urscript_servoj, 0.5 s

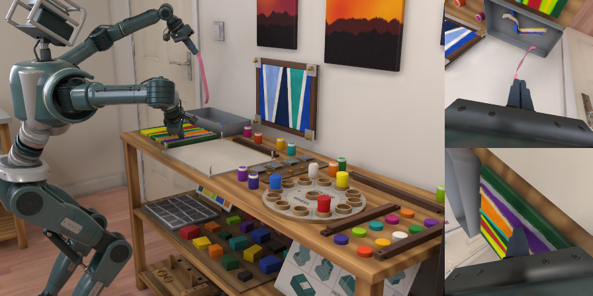R joints 98 54 -113 118 67 -36 -60, 485 -129 30, 45 45 -77, -54 -55 -64, 0. L joints 118 8 -96 41 98 -77 41, 678 73 336, 55 -14 -82, -4 98 -20, 1. Torso joints 263. Base. Camera -380 -1786 541, 52 81 -29, 84 -55 -3
servoj([1.7123, 0.9500, -1.9778, 2.0590, 1.1654, -0.6312, -1.0549]) # right
rq_move(255) # right
servoj([2.0563, 0.1326, -1.6722, 0.7191, 1.7089, -1.3390, 0.7113]) # left
rq_move(252) # left
set_torso([0.263])
set_base([0.000, 0.000, 0.0000])

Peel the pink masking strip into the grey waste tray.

servoj([1.7027, 0.9396, -1.9816, 2.0484, 1.1609, -0.6283, -1.0512]) # right
rq_move(254) # right
servoj([2.0526, 0.1282, -1.6709, 0.6865, 1.7085, -1.3564, 0.7428]) # left
rq_move(255) # left
